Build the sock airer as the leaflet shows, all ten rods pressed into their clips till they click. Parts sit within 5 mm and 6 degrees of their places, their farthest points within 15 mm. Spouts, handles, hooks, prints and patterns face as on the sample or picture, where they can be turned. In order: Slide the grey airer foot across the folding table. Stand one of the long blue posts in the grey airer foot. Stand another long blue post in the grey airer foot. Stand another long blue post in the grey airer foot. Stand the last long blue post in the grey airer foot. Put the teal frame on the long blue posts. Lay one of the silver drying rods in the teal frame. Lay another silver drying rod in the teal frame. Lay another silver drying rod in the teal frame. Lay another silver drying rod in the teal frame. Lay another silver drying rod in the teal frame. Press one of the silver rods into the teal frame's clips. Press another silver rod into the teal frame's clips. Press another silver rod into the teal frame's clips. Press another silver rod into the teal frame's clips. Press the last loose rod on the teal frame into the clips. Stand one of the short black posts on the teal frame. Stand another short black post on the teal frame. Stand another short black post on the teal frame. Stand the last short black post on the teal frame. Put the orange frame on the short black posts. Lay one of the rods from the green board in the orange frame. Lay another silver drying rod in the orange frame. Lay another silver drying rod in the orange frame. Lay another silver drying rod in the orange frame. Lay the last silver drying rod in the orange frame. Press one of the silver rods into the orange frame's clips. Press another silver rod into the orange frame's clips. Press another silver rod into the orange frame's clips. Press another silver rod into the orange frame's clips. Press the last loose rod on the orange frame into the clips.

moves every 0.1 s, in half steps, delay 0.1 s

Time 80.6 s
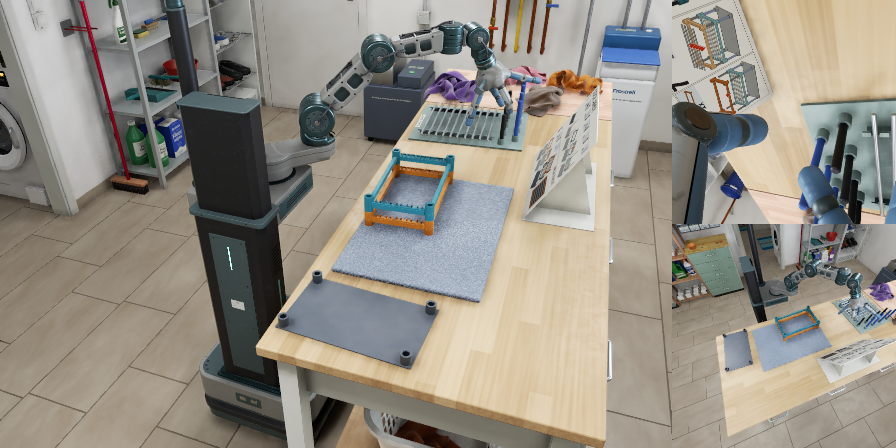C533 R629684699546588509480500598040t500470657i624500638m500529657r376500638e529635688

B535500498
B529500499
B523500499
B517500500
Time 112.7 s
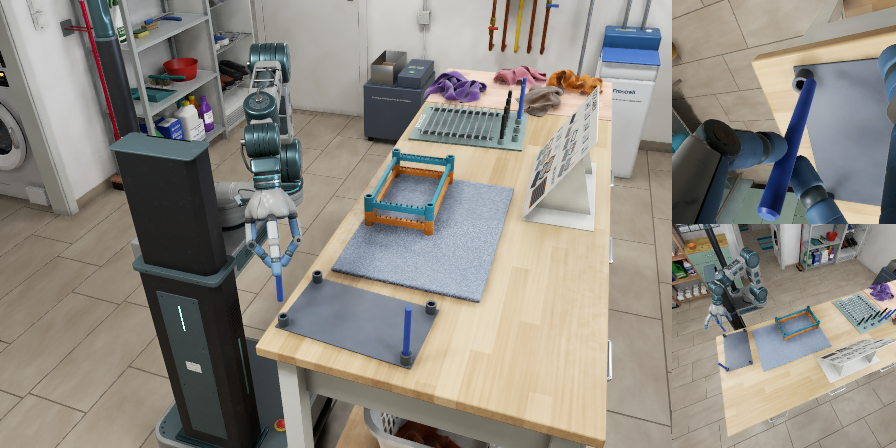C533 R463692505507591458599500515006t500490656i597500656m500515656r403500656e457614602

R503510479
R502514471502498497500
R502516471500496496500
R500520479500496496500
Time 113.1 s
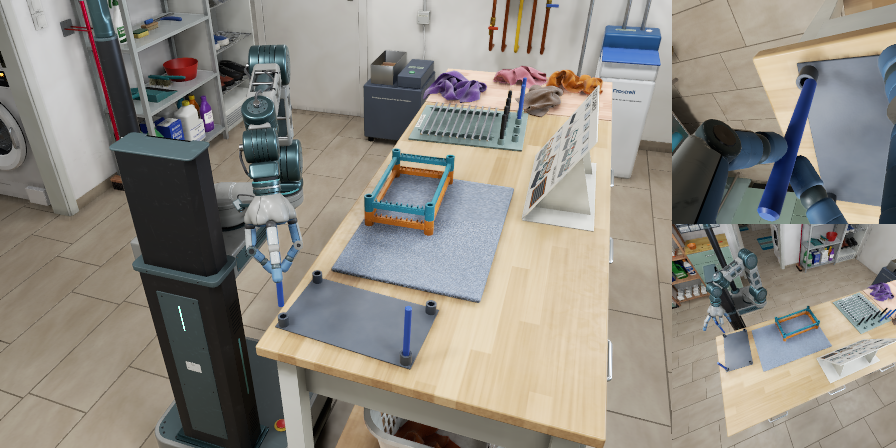C533 R464694501509591460599498517006t500490656i597500656m500515656r403500656e457614596

R501526487
R500528496
R502530501
R501530503
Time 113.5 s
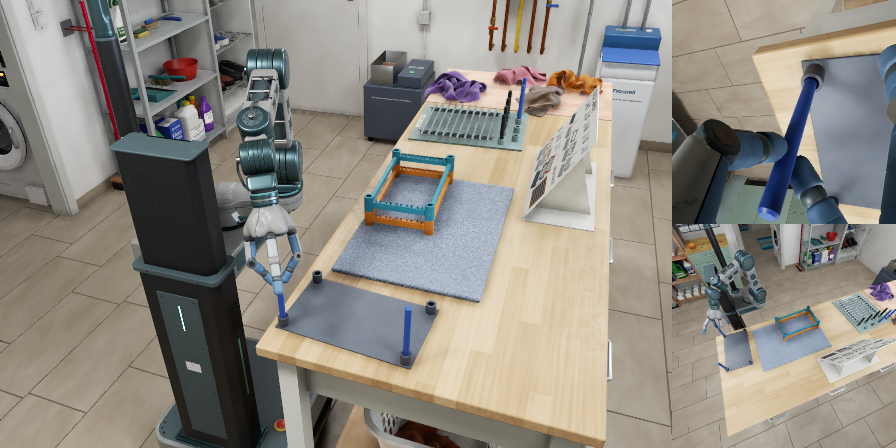C533 R464699498511591459598496518006t500490656i597500656m500515656r403500656e457615592

R501538503
R501540503
R501538503
R501532503
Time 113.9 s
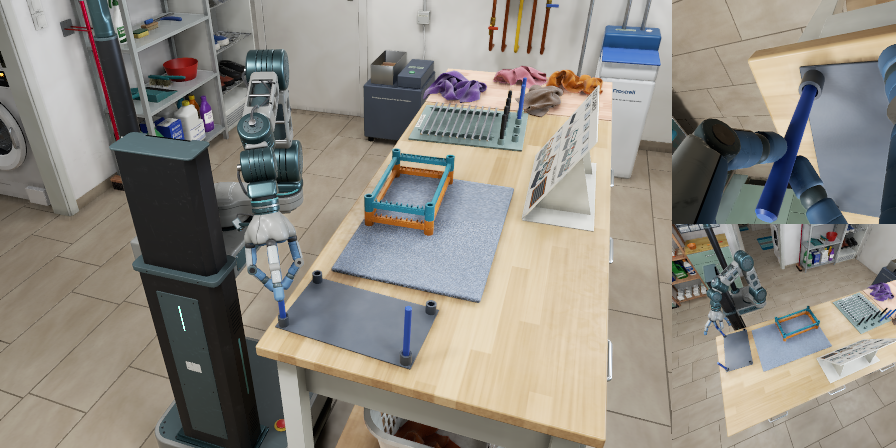C533 R464704498511590459598496518006t500489655i597500656m500514655r403500656e457615590

R501530503
R501530503t500532475m500455458
R500526504
R500514504
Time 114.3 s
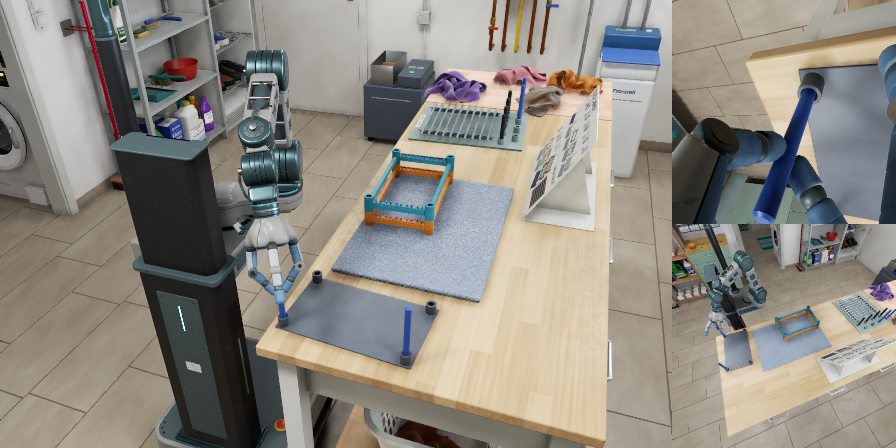C533 R464705498511590458598496519006t500489655i597500656m500514655r403500656e457615590

R501500503
hold
R500500500
hold
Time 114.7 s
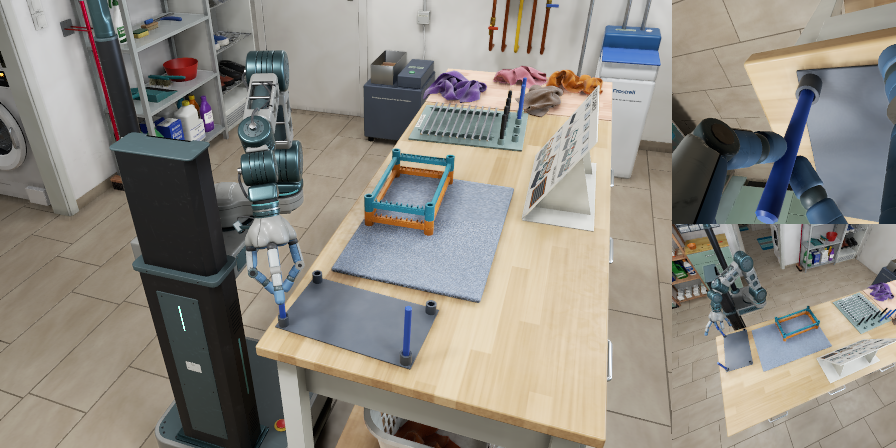C533 R464705499511591460598496518006t500489655i597500656m500514655r403500656e457615590

hold
R499498502t500525482m500463471
R500496500t500509495m500486492
R500494500t500499500m500501500
R500488500t500497500m500503500
R500470500t500496500m500504500
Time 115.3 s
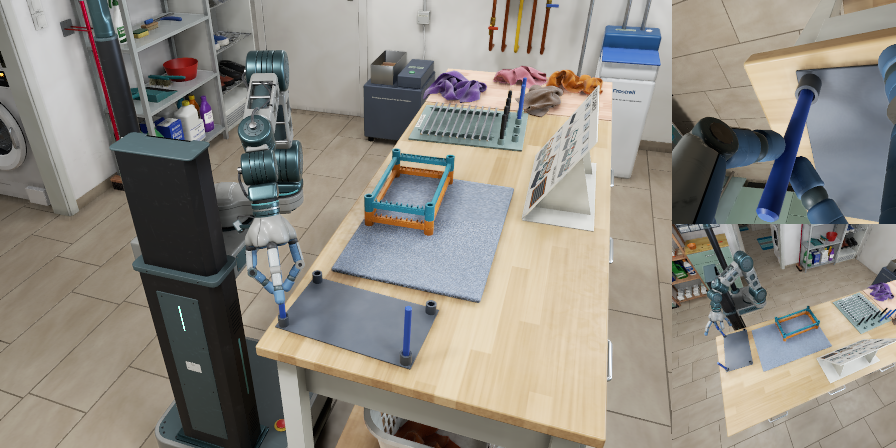C533 R464704499511591460598496518012t500486656i597500656m500517656r403500656e457615591

R500452500t500484500i513500493m500514500r487500493
R500438500t500485501i515500492m500513501r485500492
R502432504500498500500i515500491m500508501r481500488
R513444517500492500500t500497501i514500490r484500489
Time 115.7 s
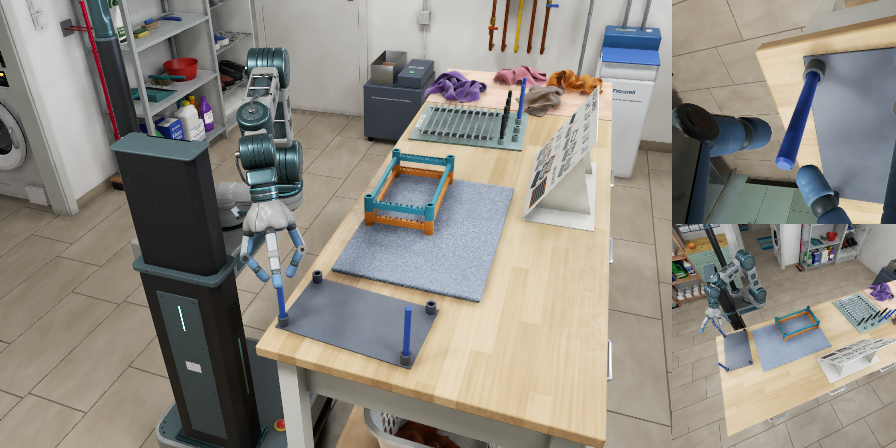C533 R464692499511591459598496519039t500471657i610500649m500529657r389500648e457614595

R527462534500488500500i513500490r488500491
R547480555501482498500t500500501r493500494
R561490574501476498500
R569496585503472499500i503500498
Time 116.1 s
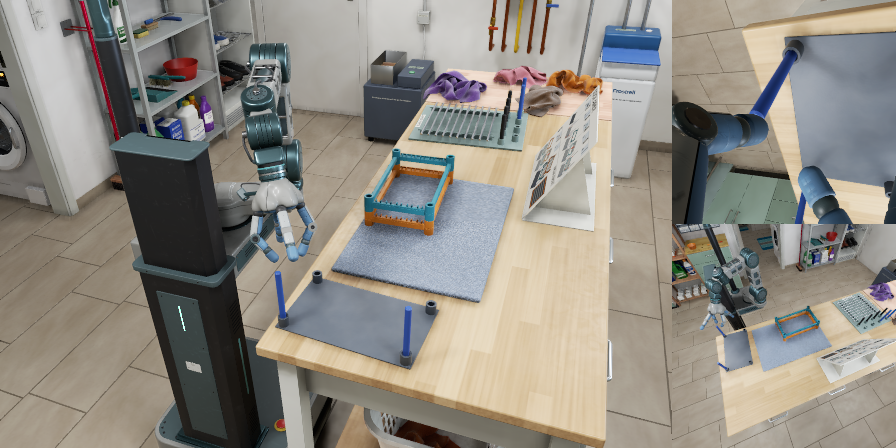C533 R474686509516591461595496531040t500471658i622500640m500529657r377500639e457614605

R572500587504472498500m500501501r499500499
R573502585502472497500
R572502587502472497500
R572500587504472498500
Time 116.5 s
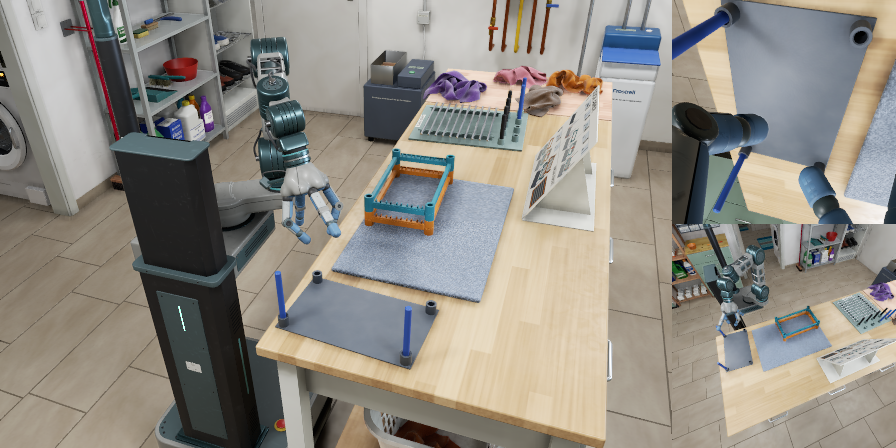C533 R490686527525591467587494549041t500471658i624500638m500530658r376500639e455615617

R572500587504472498500
R572502587504472498500
R572502587504472498500
R572500587504472498500
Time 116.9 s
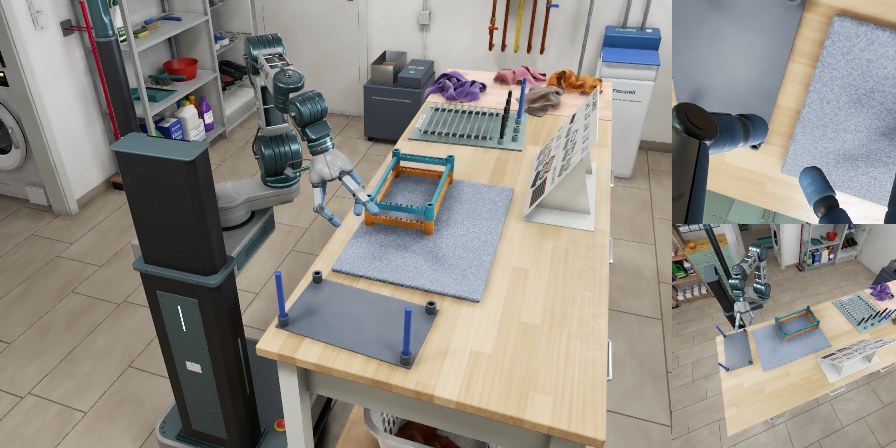C533 R506686546532591474575492566041t500471658i624500638m500530658r376500638e450615624

R573500585502472497500
R572502587502472497500
R572502587503474499500
R573500585503474499500
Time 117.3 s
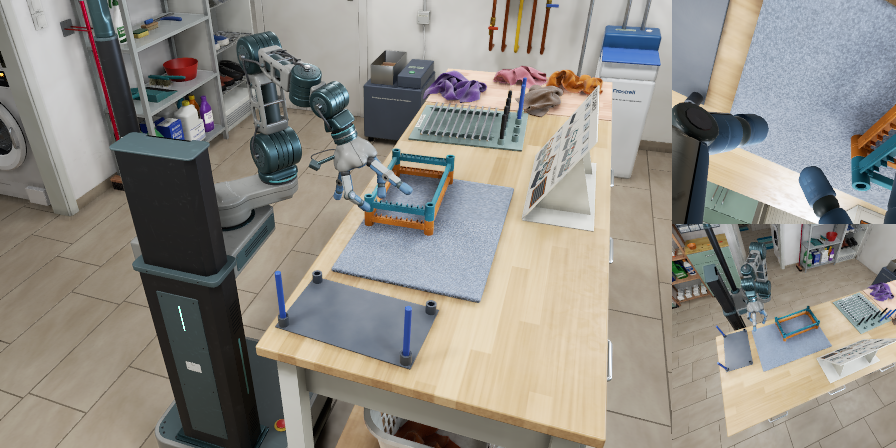C533 R522687564538591483561490579041t500471658i624500638m500530658r376500638e447615625

R575500586501472498500
R575500586501472498500
R572500587501472498500
R572500587499474497500
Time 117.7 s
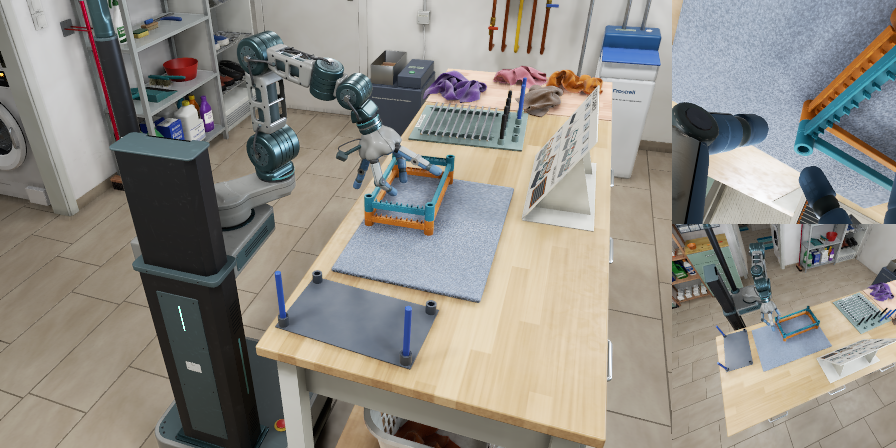C533 R538687582540591491544489589041t500471658i624500638m500530658r376500638e450614623

R572502587498474499500
R572502587498472499500
R573500585498472499500
R572500587498474499500
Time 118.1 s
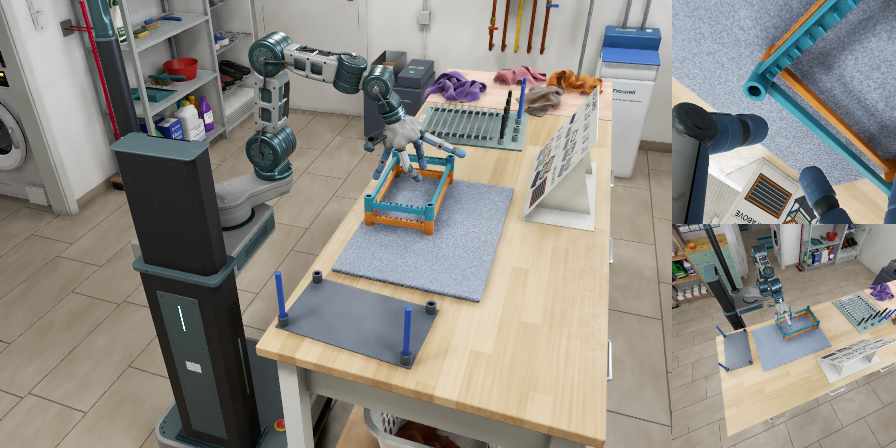C533 R554687600541591498526491596041t500471658i624500638m500530658r376500638e459615621

R574500588498474499500
R575502586497474498500
R573500585497474498500
R572500587498474496500
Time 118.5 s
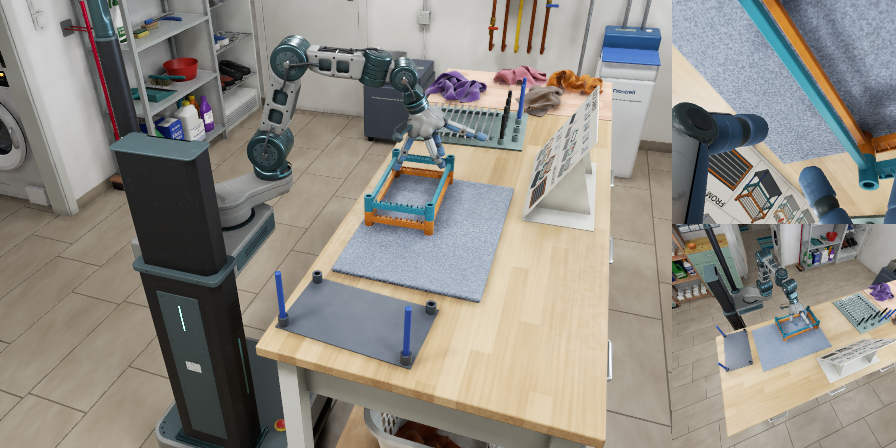C533 R570687618541591503507493600041t500471658i624500638m500530658r376500638e472619622

R573500585498474496500
R574502584497474498500
R573500585495474497500
R573500585496476495500
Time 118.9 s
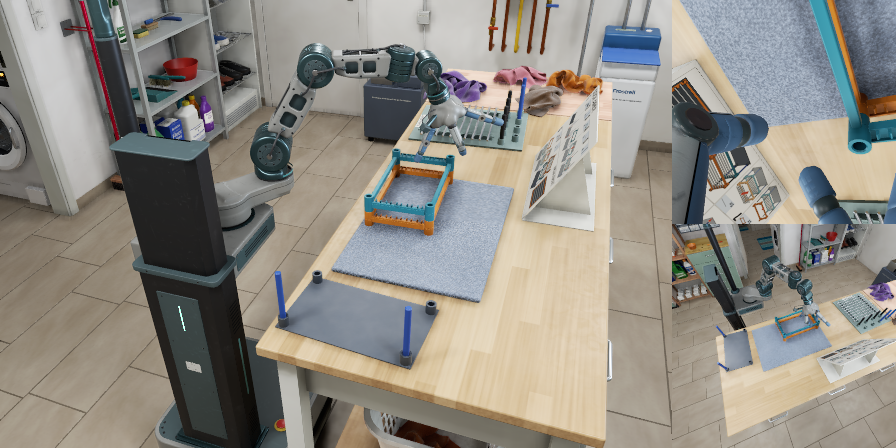C533 R586687636540591508488497599041t500471658i624500638m500530658r376500638e488626625

R569500581496476495500
R557500565498480496500
R542500547499486497500
R523498525
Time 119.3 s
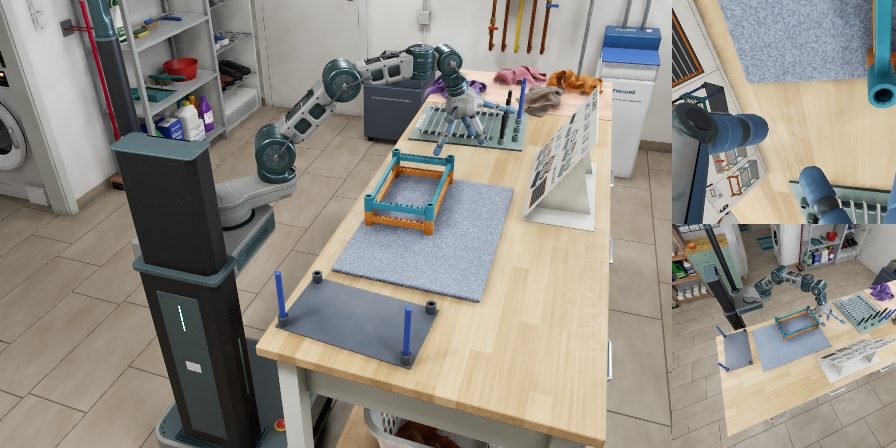C533 R598687650540591511474500597041t500471658i624500638m500530658r376500638e502638628

hold
hold
hold
hold
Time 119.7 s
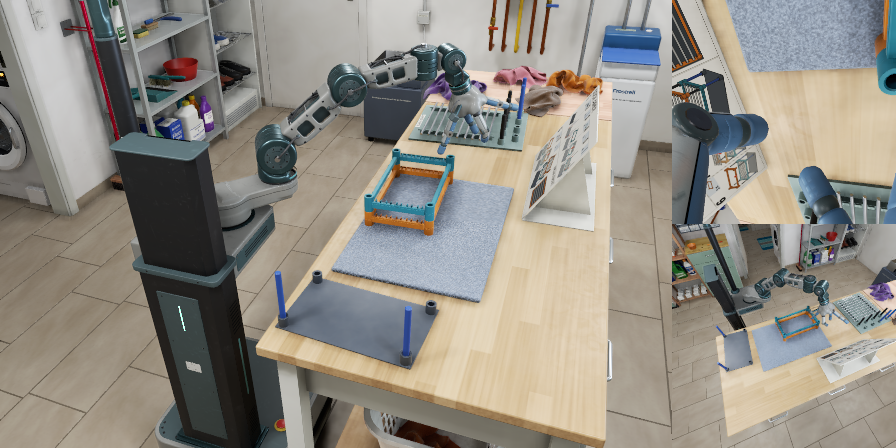C533 R600687651541591512473499596041t500471658i624500638m500530658r376500638e503639629

B502500500
B507500499
B514500499
B522500498
